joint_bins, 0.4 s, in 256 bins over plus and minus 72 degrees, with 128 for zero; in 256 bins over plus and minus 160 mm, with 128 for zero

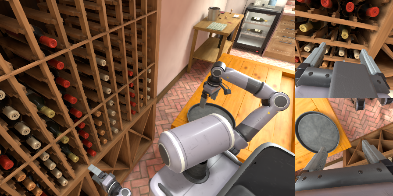R joints 17 127 14 110 -43 105 -155, 268 -381 1135, 0 0 -100, 0 100 0, 94. L joints 62 58 -106 136 -37 -102 15, 436 283 899, 96 29 0, 0 2 -100, 94. Torso joints 293. Camera -59 330 1781, 58 -48 -66, -64 -77 0

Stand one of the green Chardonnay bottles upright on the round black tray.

128 128 128 128 128 128 128 255 128 128 128 128 128 128 128 255 157
